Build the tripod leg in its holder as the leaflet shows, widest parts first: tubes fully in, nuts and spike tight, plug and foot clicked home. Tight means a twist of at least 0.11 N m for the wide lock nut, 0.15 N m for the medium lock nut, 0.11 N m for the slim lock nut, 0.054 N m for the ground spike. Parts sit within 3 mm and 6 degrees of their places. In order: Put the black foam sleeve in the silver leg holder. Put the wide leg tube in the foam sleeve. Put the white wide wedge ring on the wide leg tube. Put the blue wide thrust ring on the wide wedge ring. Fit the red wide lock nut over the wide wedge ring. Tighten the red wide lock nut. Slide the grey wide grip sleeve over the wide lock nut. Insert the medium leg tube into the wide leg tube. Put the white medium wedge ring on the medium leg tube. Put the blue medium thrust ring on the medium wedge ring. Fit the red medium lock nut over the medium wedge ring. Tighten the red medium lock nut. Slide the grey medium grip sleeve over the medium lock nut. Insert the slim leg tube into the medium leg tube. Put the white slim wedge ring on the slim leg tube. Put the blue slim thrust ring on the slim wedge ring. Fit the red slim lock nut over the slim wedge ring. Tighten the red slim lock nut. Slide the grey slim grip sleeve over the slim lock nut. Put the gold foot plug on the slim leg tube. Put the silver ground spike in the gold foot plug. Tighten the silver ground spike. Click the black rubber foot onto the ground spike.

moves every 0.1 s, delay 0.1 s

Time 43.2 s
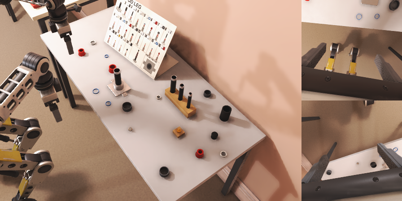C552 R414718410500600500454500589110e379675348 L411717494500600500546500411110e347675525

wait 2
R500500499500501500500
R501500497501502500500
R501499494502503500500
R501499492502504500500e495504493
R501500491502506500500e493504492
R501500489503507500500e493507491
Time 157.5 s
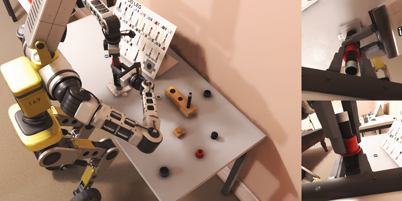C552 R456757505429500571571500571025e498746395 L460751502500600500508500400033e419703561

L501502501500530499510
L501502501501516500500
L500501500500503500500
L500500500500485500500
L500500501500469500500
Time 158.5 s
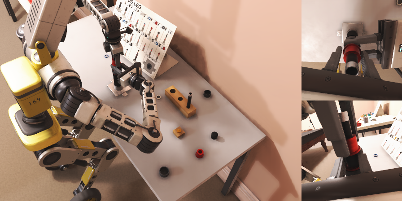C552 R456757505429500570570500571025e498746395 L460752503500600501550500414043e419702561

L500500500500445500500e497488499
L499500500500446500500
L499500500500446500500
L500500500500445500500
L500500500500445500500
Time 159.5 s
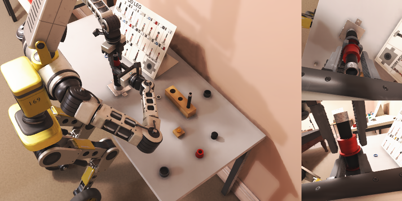C552 R456757505429500570570500571025e498746395 L459752502500600500553501585043e416692560

L500500499500445500500
L500500500500446500500
L500500500500446500500e496485494
L500500500500445500500
L501500500500445500500
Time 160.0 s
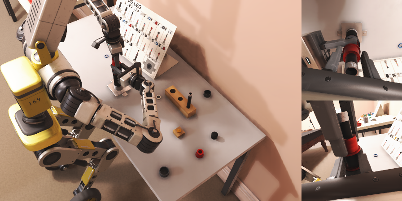C552 R456757505429500570570500571025e498746395 L459752502500600499455501589043e414685558

L501500500500445500500
L500499500500445500500
L500499501500446500500e495482490
L500500501500448501500
L501500500500458501500
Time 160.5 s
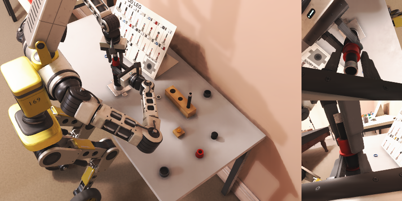C552 R456757505429500570570500571025e498746395 L459751502501600500400501508043e412677554

L501500500500470500460
L500500500500484500460
L500500501500495500466
hold
hold
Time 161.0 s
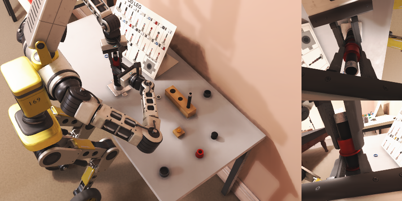C552 R456757505429500571571500571025e498746395 L460751502500600500405500470033e411673551

hold
L500500500500516500500
L500500500500533500500
L500500500500545500500
L500500500500551500500
L500500500500554500500
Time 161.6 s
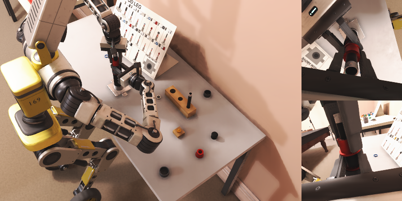C552 R456757505429500571571500571025e498746395 L460751502500600500402500522033e412676553

L500500500500554500500
L500500500500554500500
L500500501500555500500e503512505
L500500501500555500500
L500500501500555500500
